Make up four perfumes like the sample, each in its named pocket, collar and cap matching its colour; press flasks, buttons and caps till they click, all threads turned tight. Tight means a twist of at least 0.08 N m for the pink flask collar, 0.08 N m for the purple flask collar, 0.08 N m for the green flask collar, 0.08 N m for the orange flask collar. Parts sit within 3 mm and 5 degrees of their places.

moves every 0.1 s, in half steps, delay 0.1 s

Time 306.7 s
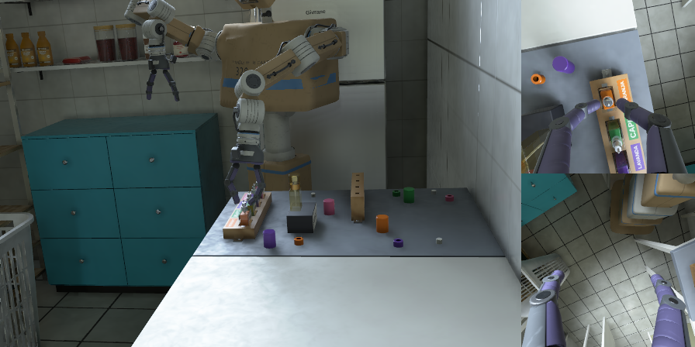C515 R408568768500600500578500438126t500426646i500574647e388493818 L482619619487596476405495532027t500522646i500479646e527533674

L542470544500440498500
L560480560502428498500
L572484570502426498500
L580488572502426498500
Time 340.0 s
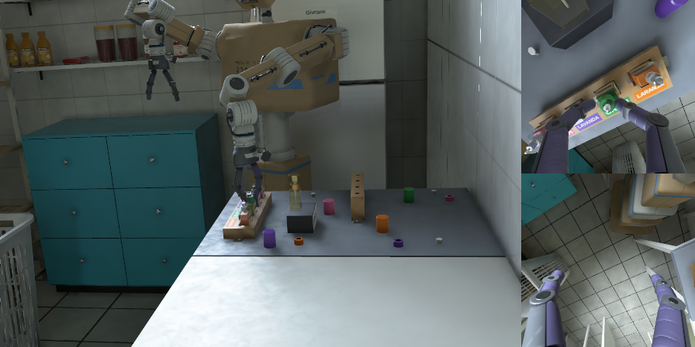C515 R408568768500600500578500438126t500426646i500574647e388493817 L484625637500600500437500422028t500518646i500473647e514541684

L506498506500566502500t500491496i500518494
L506498504500596500500t500492497i500513496
L506496504498612500500t500492497i500510497
L506496504498608502500t500491497i500511497
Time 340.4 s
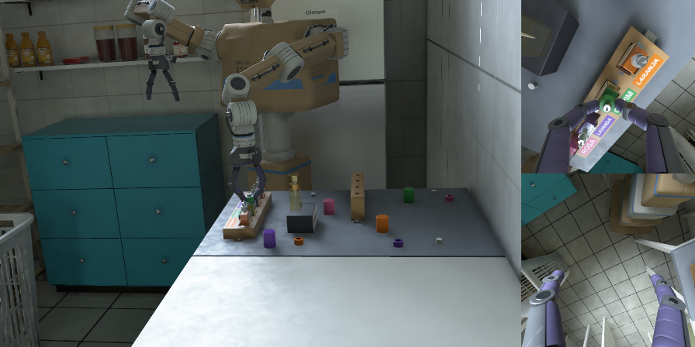C515 R408568768500600500578500438126t500426646i500574647e388493818 L484625637500600500406500465019t500517645i500481645e517538681

L506496504500582502500t500490497i500512497e506494496
L506496506500550500500t500489496i500512496
L504498506500524500500t500487495i500514495
Lt500487495i500515494
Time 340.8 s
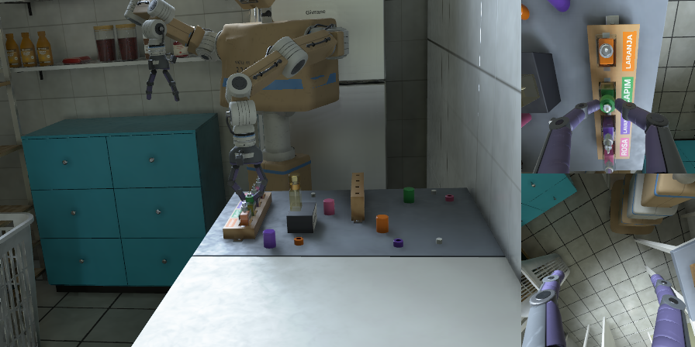C515 R408568768500600500578500438126t500426646i500574647e388493818 L484625637500600500401500517018t500517645i500482645e519534678

hold
hold
L506498504500524500500t500484494i500519493e494510506
L506498504500550500500t500484493i500520492
L506496504500562500500t500483493i500521491e492508504
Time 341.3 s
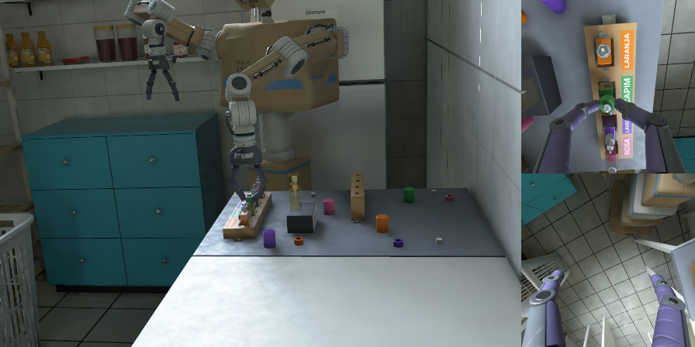C515 R408568768500600500578500438126t500426646i500574647e388493818 L484625637500600500403500523018t500516645i500482645e519534679

L506496504500560500500t500482492i500523490
L506498502500538500500i500524490
L506496502500516500500t500481491i500525489
Lt500480490i500526488
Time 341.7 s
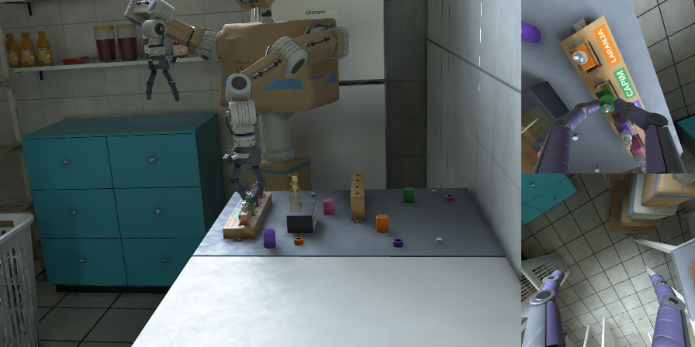C515 R408568768500600500578500438126t500426646i500574647e388493818 L484625637500600500418500558018t500516645i500482645e519534679

L506498504t500479490i500527487
Lt500478490i500528487
L506496504500502500500t500478489i500529486
L506496504500512500500t500477489i500531485
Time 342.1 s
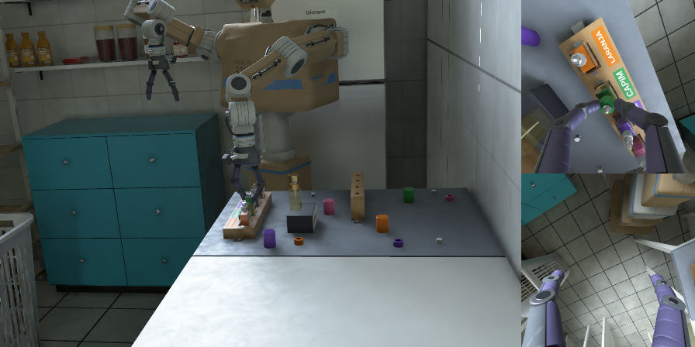C515 R408568768500600500578500438126t500426646i500574647e388493818 L484625637500600500419500559017t500516645i500482645e519534679

L508498506500522500500
L508498506500526500500t500476487i500532483
L508496506500526500500
L508496506500518500500t500474486i500534482
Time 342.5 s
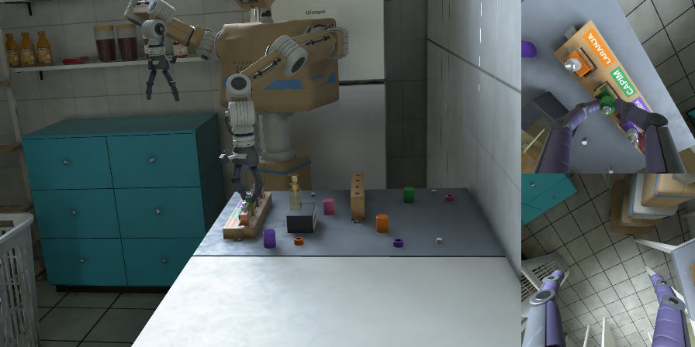C515 R408568768500600500578500438126t500426646i500574647e388493818 L484625637500600500429500571017t500515645i500482645e520533678

Li500535481
Lt500473486i500536480
Lt500472485i500537479
L508498504500502500500
L508498504500512500500
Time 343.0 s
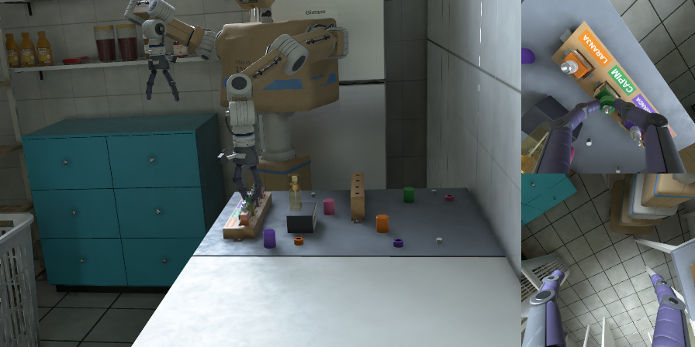C515 R408568768500600500578500438126t500426646i500574647e388493818 L484625637500600500434500575016t500515645i500482645e520532678

L508496504500522500500
L508496504500526500500
L506496502500526500500
hold
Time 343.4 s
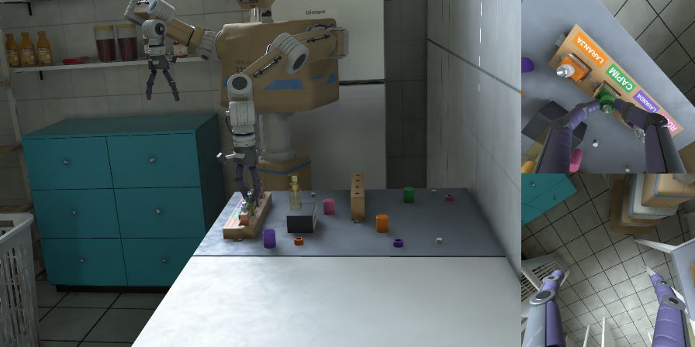C515 R408568768500600500578500438126t500426646i500574647e388493818 L484625637500600500444500583016t500515645i500482645e520531678

L506496502500506500500
hold
hold
L506496502500514500500
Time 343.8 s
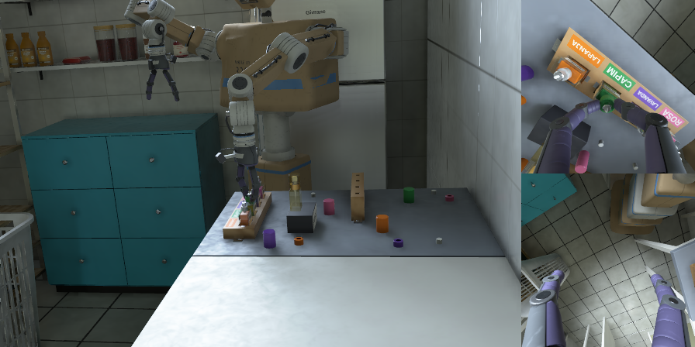C515 R408568768500600500578500438126t500426646i500574647e388493818 L484625637500600500450500587017t500515645i500482645e520531678

L506496502500528500500
L504498502500534502500
L502496500498534502500
L500496500498520502500
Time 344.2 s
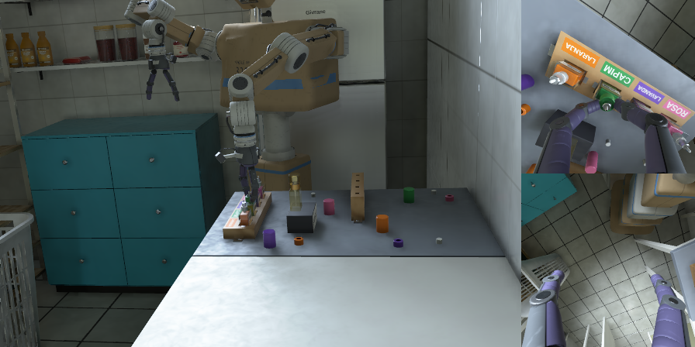C515 R408568768500600500578500438126t500426646i500574647e388493818 L485625637500600501464499593016t500515645i500482645e521531678

L498496498500508500500
hold
hold
L498496500
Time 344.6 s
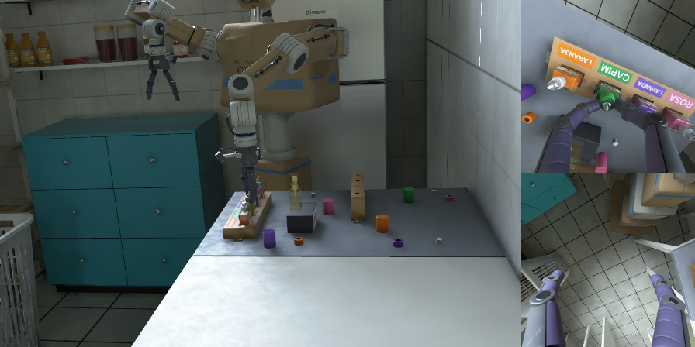C515 R408568768500600500578500438126t500426646i500574647e388493817 L485625637501600501472499596016t500515645i500483645e520531678

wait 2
Lt500479489i500528486
Lt500493497i500510497
Lt500501500i500499500
Lt500503500i500497500
Lt500503500i500496500
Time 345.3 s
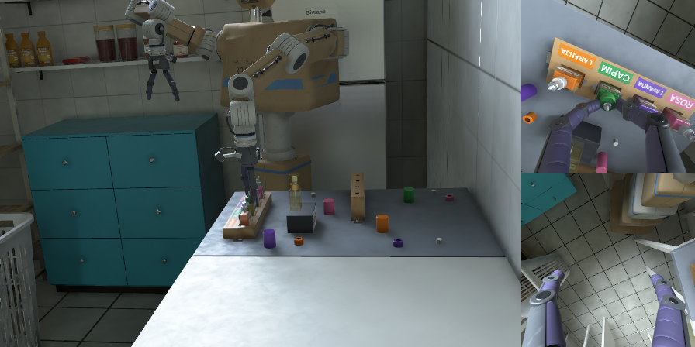C515 R408568768500600500578500438126t500426646i500574647e388493817 L485625637500600501473500596020t500518646i500481645e520531678

hold
Li500499500
Li500501500
Lt500502500i500500501
Lt500503500i500499501
Lt500503501i500498501
